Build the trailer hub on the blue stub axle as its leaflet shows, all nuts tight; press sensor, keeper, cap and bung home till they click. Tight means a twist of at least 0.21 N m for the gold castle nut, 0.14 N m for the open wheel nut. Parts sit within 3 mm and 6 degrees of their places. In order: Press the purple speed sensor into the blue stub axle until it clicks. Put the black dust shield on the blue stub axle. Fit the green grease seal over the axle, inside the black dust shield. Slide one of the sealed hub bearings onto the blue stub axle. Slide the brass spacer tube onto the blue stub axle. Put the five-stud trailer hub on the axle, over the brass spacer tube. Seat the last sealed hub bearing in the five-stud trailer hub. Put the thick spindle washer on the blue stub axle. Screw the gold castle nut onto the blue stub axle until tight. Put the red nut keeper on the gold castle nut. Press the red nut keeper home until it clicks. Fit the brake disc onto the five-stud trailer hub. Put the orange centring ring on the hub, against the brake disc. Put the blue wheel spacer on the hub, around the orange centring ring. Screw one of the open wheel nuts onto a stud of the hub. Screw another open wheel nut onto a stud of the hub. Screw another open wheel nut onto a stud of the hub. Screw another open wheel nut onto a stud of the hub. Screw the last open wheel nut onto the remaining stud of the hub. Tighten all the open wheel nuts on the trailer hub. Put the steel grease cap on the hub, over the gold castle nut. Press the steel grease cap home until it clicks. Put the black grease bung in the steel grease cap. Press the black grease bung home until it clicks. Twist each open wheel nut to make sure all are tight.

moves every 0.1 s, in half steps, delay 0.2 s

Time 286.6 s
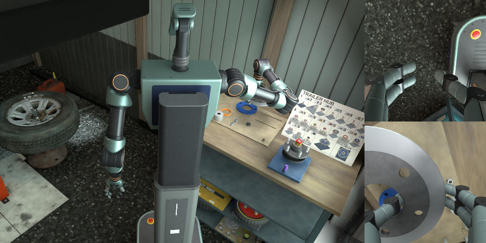C539 R623754623498600499417498444054t500463645i512534646m488534646e637703546 L424865524488599497599512501030t500524645i512477647m488477647e439742481

B522527433
R496488501505500493500 B524529427
R496488501 B526530424
B527531421
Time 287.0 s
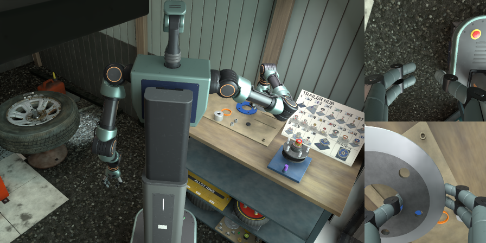C539 R631754609499600500409499459054t500463645i512534646m488534646e632703531 L417865545488599499598512485030t500524645i512477647m488477647e425742500

B527532420
B526532421
R498488498503500493500 B526531422
B524528428
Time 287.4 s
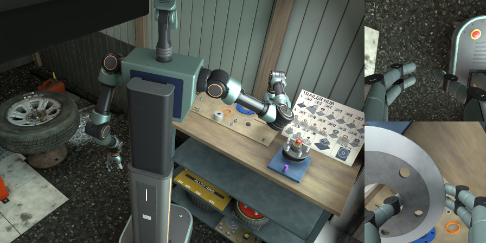C539 R637754590500600500402500480054t500463645i512534646m488534646e621703512 L415865575488599502592512463030t500524645i512477647m488477647e413742529

B521526434
B519523442
B516521449
B513517459
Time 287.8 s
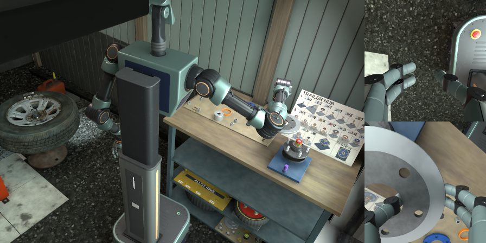C539 R639754569500600500400500502054t500463645i512534646m488534646e606702497 L419865603489599504582512444030t500524645i512477647m488477647e407742559

B509512471
B505507483
hold
hold
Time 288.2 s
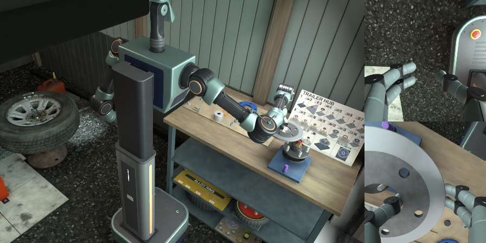C539 R638754558500600500401500515054t500463645i512534646m488534646e597702489 L424865619489599506574512434030t500524645i512477647m488477647e406742576

hold
R496488501
hold
hold
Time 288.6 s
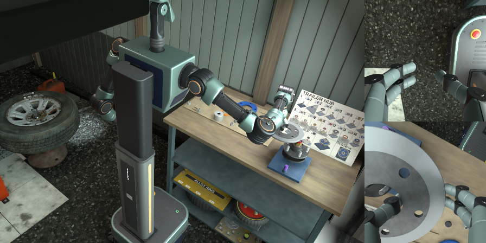C539 R638754556500600501401500516054t500463645i512534646m488534646e596702489 L425865620489599506574512433030t500524645i512477647m488477647e406742577

hold
hold
hold
R520490496499512494500
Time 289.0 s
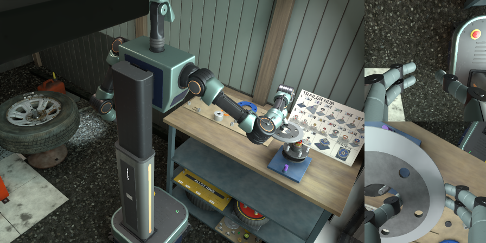C539 R638754556500600500401500516054t500463645i512534646m488534646e596702489 L425865620489599506574512433030t500524645i512477647m488477647e406742577

R547494492499524494500
R573496488501536494500
R577500487499540494500
R557506490498536492500
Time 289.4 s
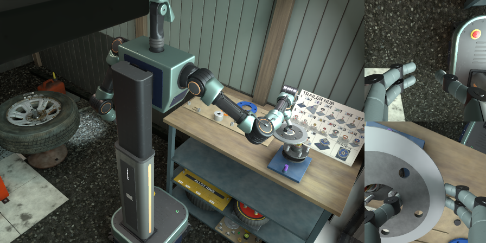C539 R645755555500600500404500527054t500463645i512534646m488534646e596705492 L425865620489599506574512433030t500524645i512477647m488477647e406742577

R530512496498526492500
R508502498498514492500
R498492500
hold
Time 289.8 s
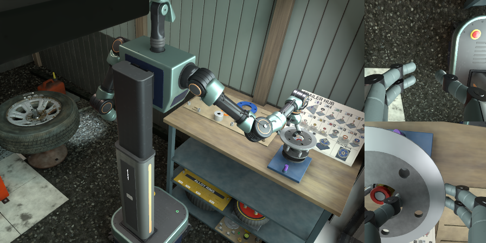C539 R657759553500600501412499548054t500463645i512534646m488534646e597711500 L425865620489599506574512433030t500524645i512477647m488477647e406742577

hold
hold
R496488499495500495500
R495492497497500497500
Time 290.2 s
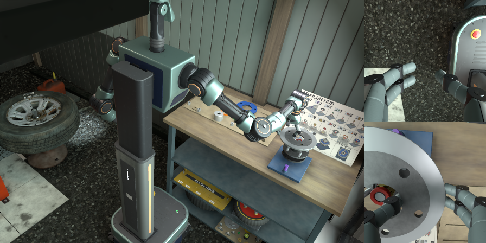C539 R657759553500600501413500549054t500463645i512534646m488534646e597711501 L425865620489599506574512433030t500524645i512477647m488477647e406742577

R497502497504498499500
R497512497504498501500
R496518499
R494516501
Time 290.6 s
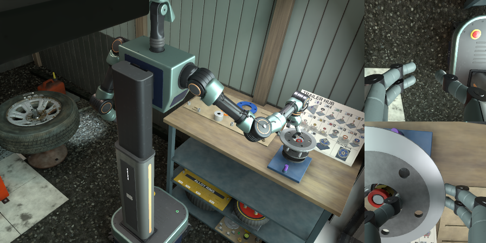C539 R657761553498600503412497548054t500463645i512534646m488534646e596711501 L425865620489599506574512433030t500524645i512477647m488477647e406742577

R490510502
R490506502
R494504501
R496500499
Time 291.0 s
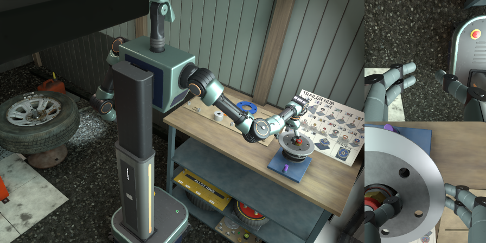C539 R656767553497600504412495548054t500463645i512534646m488534646e595713502 L425865620489599506574512433030t500524645i512477647m488477647e406742577

hold
R496494499
R496494499499500496500
R496492499
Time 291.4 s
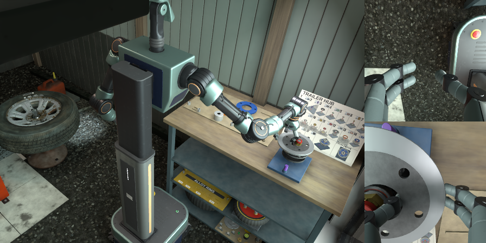C539 R656768553498600503412497548054t500463645i512534646m488534646e595714502 L425865620489599506574512433030t500524645i512477647m488477647e406742577

hold
R496498501500500502500t500520496i500484497m500483497
Rt500499500i500499500m500499500
Rt500499500i500501500m500501500
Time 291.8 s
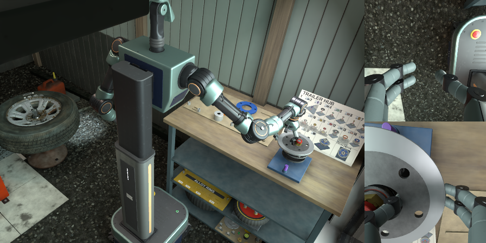C539 R656769553498600503412497548054t500463645i512534646m488534646e595714502 L425865620489599506574512433030t500524645i512477647m488477647e406742577

Rt500498500i500503500m500503500
Rt500498500i500503500m500503500
R500498498
hold
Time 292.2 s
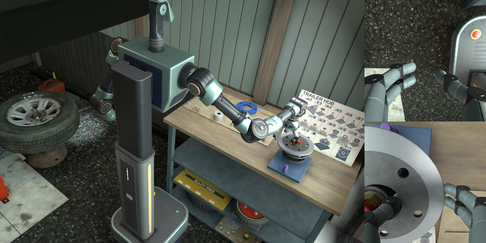C539 R656769554498600503412496548059t500460645i512536646m488536647e595715503 L424865620489599506574512433030t500524645i512477647m488477647e406742577

Ri500501500m500501500
Rt500498499
hold
R498498498500500498500t500497499
R498494498496500493500
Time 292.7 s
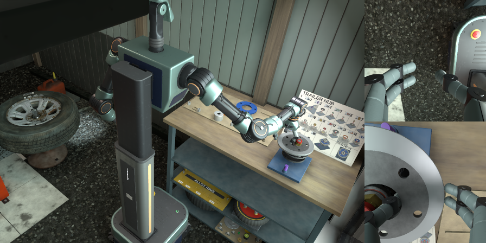C539 R656769554498600503412496548060t500460645i512537646m488538647e595715502 L424865620490599506574512433030t500524645i512477647m488477647e406742577

R498492498493500487500
R496488501490500482500
R494486501487500478500t500497500
R490486502484500475500
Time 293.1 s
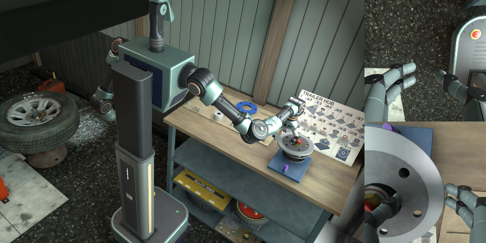C539 R656769554502600501412502548061t500459644i512537646m488538647e594715501 L425865620489599506574512433030t500524645i512477647m488477647e406742577

R490488502481500471500t500500501i500502500m500501500
R491488504481500469500t500502501
R491490504484500475500
Rm500501500
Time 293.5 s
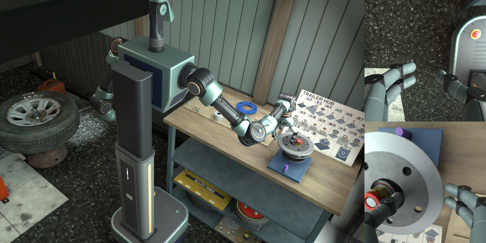C539 R655766554520597490415523547064t500457644i512538646m488538646e591718500 L424865620489599506574512433030t500524645i512477647m488477647e406742577

hold
hold
hold
hold
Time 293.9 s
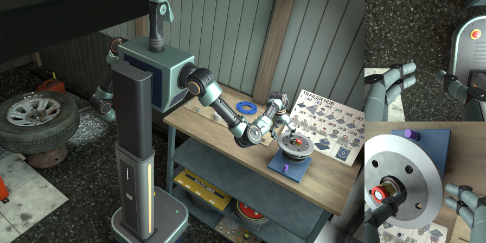C539 R654765554531594483418535545063t500459645i512539646m488539646e589721501 L424865620489599506574512433030t500524645i512477647m488477647e406742577

hold
hold
R498498498
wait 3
R491496498500496498500t500508500i500492500m500492500
R485496497500492498500t500512500i500488500m500488500
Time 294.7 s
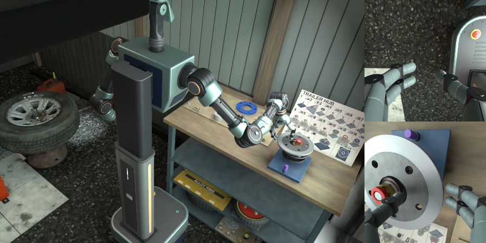C539 R654765554531594483418535545063t500459645i512539646m488539646e589721501 L425865620489599506574512433030t500524645i512477647m488477647e406742577

R485498497500490500500t500512500i500488500m500488500
R487500497500490502500t500505500i500497500m500496500
R489500494500492500500t500515496i500489498m500489497
R491500496500490500500t500529488i500477493m500477492
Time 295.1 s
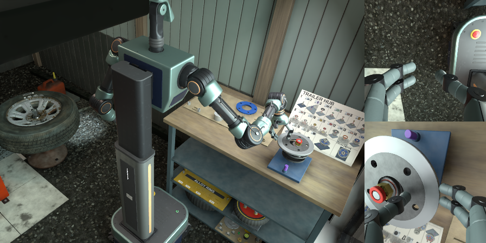C539 R652765554532594485415535540041t500470645i512528646m488528647e589720498 L424865620489599506574512433030t500524645i512477647m488477647e406742577

R489502496500490500500t500533485i500473491m500473491
R492498493500490500500t500489504i500506502m500505502
R494500491500490500500i500516506m500516506
R494500493500490500500i500517505m500518505
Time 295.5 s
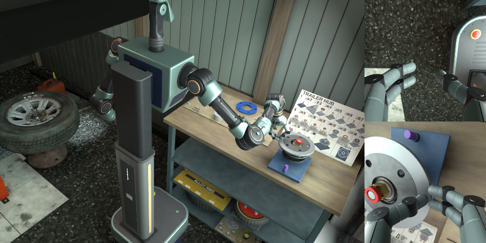C539 R650766553533593487413536534000t500499634i512509641m488509641e588718494 L424865620490599506574512433030t500524645i512477647m488477647e406742577

R499500496m500507501
R505496497i500501500
R511496496
R515498495
